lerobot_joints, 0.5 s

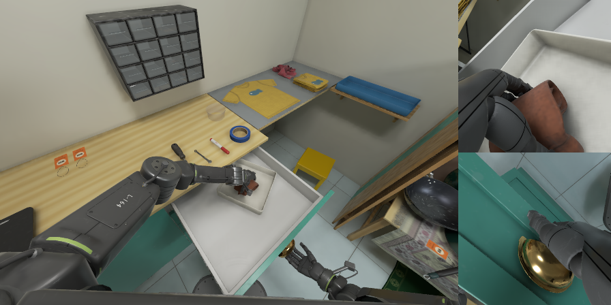R joints 7 66 -90 98 -109 -42 -32, 281 -234 818, 75 63 21, 16 12 -98, 0, tips 54 80 67, 19 67 88, 4 73 95, -11 66 89, -28 73 91. L joints 64 1 -118 55 45 -23 53, 541 -80 792, 0 0 -100, -76 65 0, 81, tips 13 10 103, 18 -89 104, 4 -89 105, -11 -89 102, -23 -87 86. Torso joints 830. Base. Head 2 49. Camera 133 0 1497, 66 2 -75, 3 -100 0
{"right_j1.pos": 7.5, "right_j2.pos": 65.5, "right_j3.pos": -90.0, "right_j4.pos": 97.9, "right_j5.pos": -108.9, "right_j6.pos": -42.1, "right_j7.pos": -31.5, "right_grip.pos": 0, "right_thumb_x.pos": 54.3, "right_thumb_y.pos": 80.1, "right_thumb_z.pos": 67.1, "right_index_x.pos": 19.0, "right_index_y.pos": 67.3, "right_index_z.pos": 88.4, "right_middle_x.pos": 3.8, "right_middle_y.pos": 73.0, "right_middle_z.pos": 94.7, "right_ring_x.pos": -10.9, "right_ring_y.pos": 65.6, "right_ring_z.pos": 89.0, "right_little_x.pos": -28.4, "right_little_y.pos": 73.4, "right_little_z.pos": 91.0, "left_j1.pos": 64.5, "left_j2.pos": 0.7, "left_j3.pos": -117.5, "left_j4.pos": 54.8, "left_j5.pos": 45.3, "left_j6.pos": -22.7, "left_j7.pos": 52.8, "left_grip.pos": 100, "left_thumb_x.pos": 12.8, "left_thumb_y.pos": 9.8, "left_thumb_z.pos": 103.1, "left_index_x.pos": 17.5, "left_index_y.pos": -88.5, "left_index_z.pos": 104.4, "left_middle_x.pos": 3.6, "left_middle_y.pos": -89.2, "left_middle_z.pos": 105.2, "left_ring_x.pos": -11.0, "left_ring_y.pos": -88.9, "left_ring_z.pos": 102.3, "left_little_x.pos": -23.5, "left_little_y.pos": -87.3, "left_little_z.pos": 86.0, "t1.pos": 829.7, "forward.pos": 0.0, "left.pos": 0.0, "turn_left.pos": 0.0, "pan.pos": 1.8, "tilt.pos": 48.6}

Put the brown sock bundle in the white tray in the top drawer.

{"right_j1.pos": 7.7, "right_j2.pos": 66.1, "right_j3.pos": -90.2, "right_j4.pos": 98.6, "right_j5.pos": -108.9, "right_j6.pos": -41.3, "right_j7.pos": -30.9, "right_grip.pos": 0, "right_thumb_x.pos": 54.3, "right_thumb_y.pos": 80.1, "right_thumb_z.pos": 67.1, "right_index_x.pos": 19.1, "right_index_y.pos": 66.3, "right_index_z.pos": 87.8, "right_middle_x.pos": 3.8, "right_middle_y.pos": 73.1, "right_middle_z.pos": 94.8, "right_ring_x.pos": -10.8, "right_ring_y.pos": 66.2, "right_ring_z.pos": 88.8, "right_little_x.pos": -26.9, "right_little_y.pos": 62.2, "right_little_z.pos": 92.9, "left_j1.pos": 73.1, "left_j2.pos": 7.0, "left_j3.pos": -114.5, "left_j4.pos": 71.5, "left_j5.pos": 45.6, "left_j6.pos": -31.7, "left_j7.pos": 55.6, "left_grip.pos": 100, "left_thumb_x.pos": 12.7, "left_thumb_y.pos": 9.8, "left_thumb_z.pos": 103.1, "left_index_x.pos": 17.5, "left_index_y.pos": -88.5, "left_index_z.pos": 104.5, "left_middle_x.pos": 3.4, "left_middle_y.pos": -89.4, "left_middle_z.pos": 105.7, "left_ring_x.pos": -11.5, "left_ring_y.pos": -88.3, "left_ring_z.pos": 102.8, "left_little_x.pos": -23.5, "left_little_y.pos": -87.5, "left_little_z.pos": 86.4, "t1.pos": 830.1, "forward.pos": 0.2, "left.pos": 0.0, "turn_left.pos": 0.0, "pan.pos": 1.8, "tilt.pos": 48.6}
